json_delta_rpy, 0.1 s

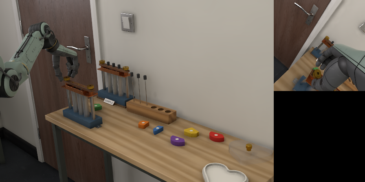R 595 408 196, 0 1 -100, 96 27 0, 40, tips 19 26 149, 31 86 150, 8 86 150, -14 49 80. Base. Camera -97 -1155 749, 53 77 -36, 81 -58 -5

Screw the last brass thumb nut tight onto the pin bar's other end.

{"arm": {"position": {"x": 0.1, "y": 0.7, "z": 0.6}, "rotation": {"roll": 0.0, "pitch": 0.0, "yaw": 7.0}, "grip": 0.30, "thumb": {"thumb_x": 0.0, "thumb_y": 2.1, "thumb_z": 0.0}, "index": {"index_x": 0.0, "index_y": -3.0, "index_z": 0.0}, "middle": {"middle_x": 0.0, "middle_y": -1.0, "middle_z": 0.0}}}
